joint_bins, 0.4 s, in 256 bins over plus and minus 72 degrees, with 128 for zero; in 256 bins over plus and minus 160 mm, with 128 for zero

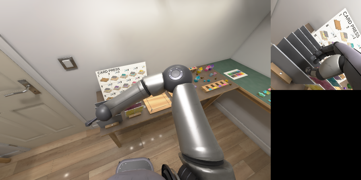R joints 115 4 64 114 63 64 -73, 403 137 982, 0 -1 -100, 97 25 -1, 18, tips 12 24 105, 20 55 105, 5 55 106, -8 34 55. Torso joints 825. Base. Head -5 49. Camera 129 -7 1495, 66 -6 -75, -9 -100 0

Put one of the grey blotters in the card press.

125 126 125 127 125 127 131 58 128 128 128 128 128 128 128 128 128 128 128 128 128 128 128 128 128 128
